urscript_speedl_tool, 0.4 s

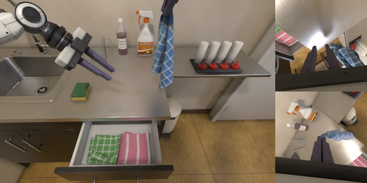R 89 101 450, -10 81 58, 45 56 -70, 2. L -109 301 389, 64 76 10, 27 -35 90, 27. Base. Head 0 46. Camera 1370, 0 72 70, 100 0 0

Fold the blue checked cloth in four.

speedl(in_tool([-0.009, 0.018, -0.012, 0.06, -0.15, -0.21]), a=5) # right
rq_move(255) # right
speedl(in_tool([0.000, 0.000, 0.000, 0.00, 0.00, 0.00]), a=5) # left
rq_move(201) # left
set_base([0.000, 0.000, 0.000])
set_head([0.00, 0.00])
